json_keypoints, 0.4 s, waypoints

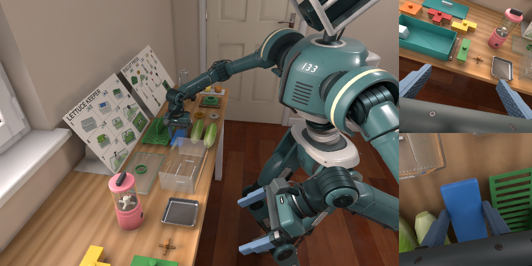R 477 -287 37, -1 0 -100, 91 -41 -1, 55. L 436 377 252, 72 -27 -64, -33 -94 2, 110. Base. Camera 616 717 761, -19 -80 -57, -97 24 -2
{"right": {"points": [477.6, -286.9, 157.5, 442.7, -271.3, 37.7, 511.3, -302.3, 37.3]}, "left": {"points": [349.0, 409.4, 328.4, 413.9, 315.7, 253.3, 457.4, 438.2, 250.6]}, "base": [0.0, 0.0, 0.000]}

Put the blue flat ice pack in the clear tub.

{"right": {"points": [489.0, -279.8, 247.4, 458.8, -266.2, 127.6, 518.3, -293.1, 127.3]}, "left": {"points": [348.7, 409.2, 328.4, 413.6, 315.5, 253.4, 457.1, 438.0, 250.7]}, "base": [-0.2, -0.1, 0.000]}
